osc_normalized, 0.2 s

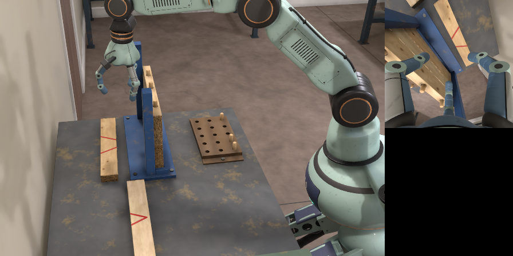R 594 -77 214, 5 2 -100, 62 -79 2, 83, tips 0 -50 146, 43 25 146, -42 24 147. Base. Camera 422 1109 876, -2 -83 -56, -100 2 1

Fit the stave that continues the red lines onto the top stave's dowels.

[0.067, 0.010, -0.100, 0.034, -0.005, -0.480, -0.17, 0.000, 0.000, 0.000, 0.000, 0.000, 0.000, 0.000, 0.000, 0.000, 0.000, 0.000, 0.000]
